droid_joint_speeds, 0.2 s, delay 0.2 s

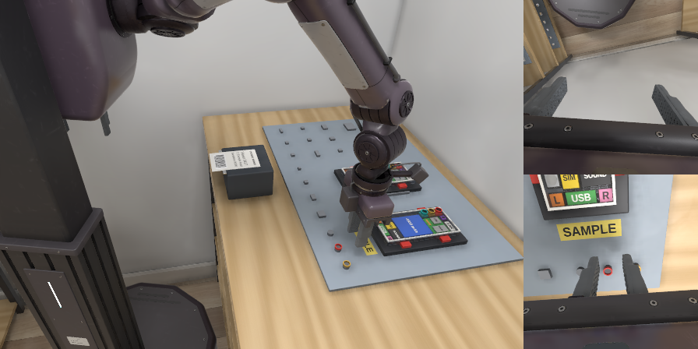R joints 61 144 -119 105 -39 12 -57, -52 -592 56, 0 0 -100, -96 -29 0, 29. L joints -28 -5 -12 134 -31 -109 37, 280 122 51, 0 0 -100, 0 100 0, 110. Torso joints 786. Base. Camera -590 -437 588, 80 6 -60, 9 -100 2

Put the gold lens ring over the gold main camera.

[-0.09, -0.06, -0.24, -0.04, 0.30, 0.04, 0.00, 0.74, 0.00, 0.00, 0.00, 0.00, 0.00, 0.00, 0.00, 0.00, -0.001, 0.000, 0.000, 0.00]
